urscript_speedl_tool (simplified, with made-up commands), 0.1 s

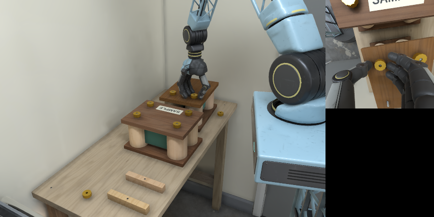R 133 577 1239, 1 100 -1, -78 2 63, 39, tips 0 -33 176, 30 30 178, 0 30 178, -30 29 178. Base. Camera 754, -1 47 88, 100 3 0

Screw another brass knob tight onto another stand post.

speedl(in_tool([0.000, 0.000, 0.000, 0.00, -0.01, -2.15]), a=5)
rq_move(189)
set_thumb([0.000, 0.000, 0.000])
set_index([0.000, 0.000, 0.000])
set_middle([0.000, 0.000, 0.000])
set_ring([0.000, 0.000, 0.000])
set_base([0.000, 0.000, 0.00])
